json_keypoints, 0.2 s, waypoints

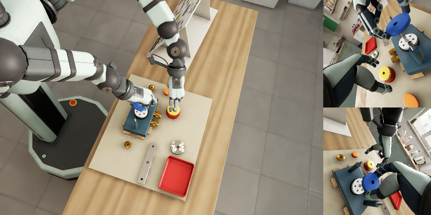R 476 6 129, -1 0 -100, 94 34 -1, 48, tips 13 4 105, 19 65 106, 6 64 106, -9 36 47. L 566 76 84, 0 0 -100, -39 92 0, 67, tips 13 0 105, 20 -79 106, 5 -79 105, -9 -34 55. Base. Camera 624 -369 936, -9 42 -90, 95 31 5
{"right": {"points": [477.0, 5.2, 248.7, 443.9, -5.9, 128.9, 507.7, 17.3, 128.4], "thumb": [12.5, 4.0, 104.7], "index": [19.1, 65.0, 105.5], "middle": [6.1, 63.9, 105.7], "ring": [-8.7, 36.3, 47.2]}, "left": {"points": [566.6, 75.6, 204.2, 549.2, 115.4, 84.3, 583.3, 35.8, 84.2], "thumb": [12.5, 0.2, 104.6], "index": [20.3, -78.9, 105.5], "middle": [5.3, -79.1, 105.4], "ring": [-8.8, -33.9, 54.9]}, "base": [0.0, 0.0, 0.000]}

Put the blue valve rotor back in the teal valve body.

{"right": {"points": [477.3, 5.1, 248.9, 450.9, -3.7, 129.2, 500.9, 14.9, 128.7], "thumb": [13.0, 21.5, 103.8], "index": [18.2, 58.6, 104.8], "middle": [5.9, 52.9, 102.8], "ring": [-8.6, 35.4, 47.2]}, "left": {"points": [579.0, 64.5, 189.3, 564.3, 104.6, 69.1, 592.1, 22.2, 69.6], "thumb": [12.6, 0.2, 104.6], "index": [20.2, -79.6, 105.4], "middle": [5.4, -79.1, 105.3], "ring": [-8.8, -33.9, 55.0]}, "base": [0.2, 0.1, 0.000]}
